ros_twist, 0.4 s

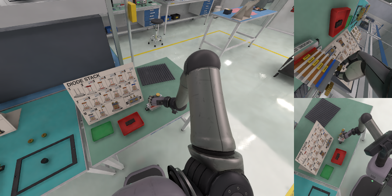R 520 -187 124, 91 4 -42, -4 100 2, 9, tips 13 24 104, 13 54 105, 6 37 61, -9 34 54. Base. Head -18 52. Camera 123 -25 672, 58 -19 -79, -31 -95 0

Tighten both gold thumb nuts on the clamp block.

twist: {linear: {x: 0.000, y: 0.000, z: 0.000}, angular: {x: 0.00, y: 0.00, z: 0.00}}
gripper: {position: 0.000}
thumb: {thumb_x: 0.005, thumb_y: 0.021, thumb_z: -0.022}
index: {index_x: 0.008, index_y: -0.020, index_z: -0.028}
middle: {middle_x: 0.000, middle_y: 0.000, middle_z: -0.010}
ring: {ring_x: 0.000, ring_y: 0.000, ring_z: -0.008}
cmd_vel: {linear: {x: 0.000, y: 0.000}, angular: {z: 0.000}}
head: {pan: 0.00, tilt: 0.00}
